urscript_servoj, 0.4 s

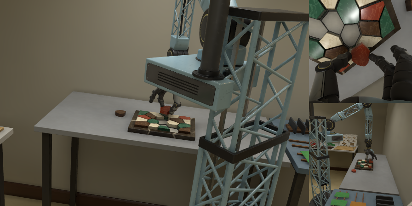R joints 30 54 0 125 -10 -8 -18, 524 -260 81, 16 -6 -99, 99 -4 16, 49, tips 0 -37 176, 30 94 176, 0 35 178, -30 98 175. Torso joints 733. Base. Camera -647 968 681, 68 -66 -33, -67 -74 11
servoj([0.5266, 0.9371, 0.0025, 2.1736, -0.1661, -0.1399, -0.3169])
rq_move(174)
set_thumb([0.000, -0.037, 0.176])
set_index([0.030, 0.094, 0.176])
set_middle([0.000, 0.035, 0.178])
set_ring([-0.030, 0.098, 0.175])
set_torso([0.733])
set_base([0.000, 0.000, 0.0000])

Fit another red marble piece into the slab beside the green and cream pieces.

servoj([0.4785, 0.9499, 0.0355, 2.3103, 0.1094, -0.3449, -0.0588])
rq_move(199)
set_thumb([0.000, -0.029, 0.174])
set_middle([0.000, 0.022, 0.175])
set_ring([-0.030, 0.098, 0.176])
set_base([0.000, 0.000, 0.0004])
